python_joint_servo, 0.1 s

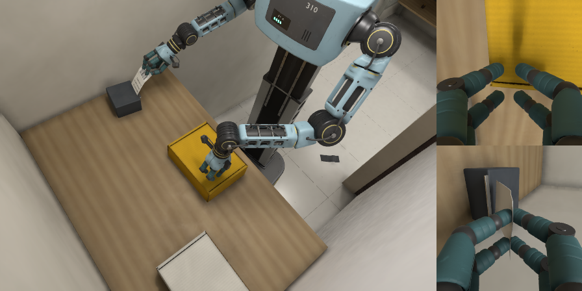R joints -45 8 23 114 20 -19 3, 335 -443 164, 77 -27 -58, 54 -19 82, 0, tips 18 -2 130, 19 8 131, -19 6 130, -19 -5 128. L joints 32 10 -52 76 26 -84 36, 488 54 146, 13 -2 -99, -98 15 -14, 11, tips 18 14 131, 19 -13 131, -19 -14 131, -19 13 131. Torso joints 922. Base. Camera 902 279 1129, -45 -25 -86, -65 75 12
right.servo_j([-0.793, 0.137, 0.402, 1.992, 0.347, -0.331, 0.057])
right.gripper.move(0.000)
right.move_thumb(0.018, -0.002, 0.130)
right.move_index(0.019, 0.008, 0.131)
right.move_middle(-0.019, 0.006, 0.130)
right.move_ring(-0.019, -0.005, 0.128)
left.servo_j([0.565, 0.182, -0.906, 1.324, 0.460, -1.461, 0.636])
left.gripper.move(0.011)
left.move_thumb(0.018, 0.014, 0.131)
left.move_index(0.019, -0.013, 0.131)
left.move_middle(-0.019, -0.014, 0.131)
left.move_ring(-0.019, 0.013, 0.131)
torso.move(0.922)
base.move(0.000, 0.000, 0.000)

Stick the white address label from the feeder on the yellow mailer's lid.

right.servo_j([-0.830, 0.131, 0.426, 2.079, 0.353, -0.379, 0.069])
right.move_thumb(0.018, 0.016, 0.119)
right.move_index(0.019, -0.023, 0.111)
right.move_middle(-0.019, -0.022, 0.112)
right.move_ring(-0.019, 0.015, 0.116)
left.servo_j([0.564, 0.184, -0.906, 1.329, 0.459, -1.462, 0.638])
left.gripper.move(0.012)
left.move_index(0.019, -0.014, 0.131)
left.move_ring(-0.019, 0.014, 0.131)
